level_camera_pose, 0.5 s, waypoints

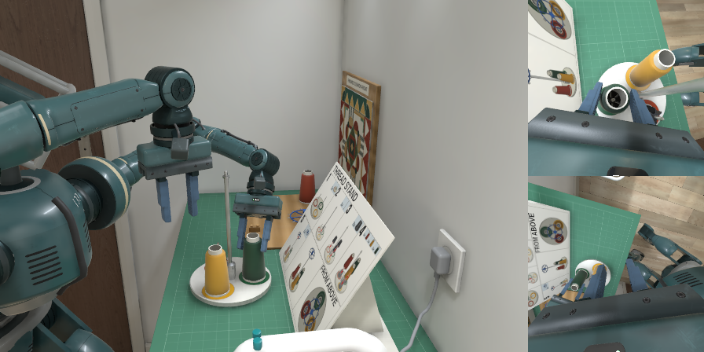R -148 300 673, 0 100 0, -86 0 -51, 36. L -35 500 913, -15 80 -58, -96 2 27, 48. Base. Camera 605, 0 33 94, 100 1 0
R463575418500600500414500449036 L491625478485580442404502527048 B500500500

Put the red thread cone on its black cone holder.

L491625478485580442404502528060
